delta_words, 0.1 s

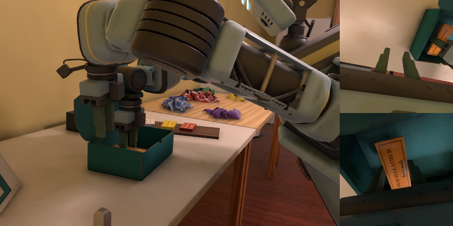R -103 305 876, 1 100 0, 33 0 94, 49. L -136 195 696, 5 99 12, 30 -13 95, 30. Base. Camera 1135, 1 21 98, 100 -6 0

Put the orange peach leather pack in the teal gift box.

R left 1 down 29 near 1 tipaway 0 close 2 L right 0 B500500500
